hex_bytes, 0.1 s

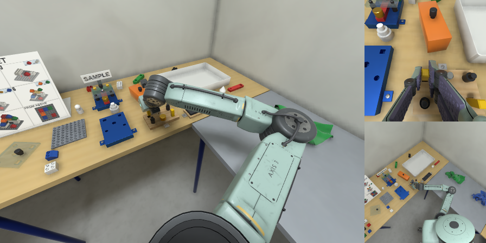R -156 416 509, -34 74 58, 87 0 50, 13. Base. Camera 485, 0 70 71, 100 0 0

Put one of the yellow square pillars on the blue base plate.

89C7697AB800800800F1E800800800
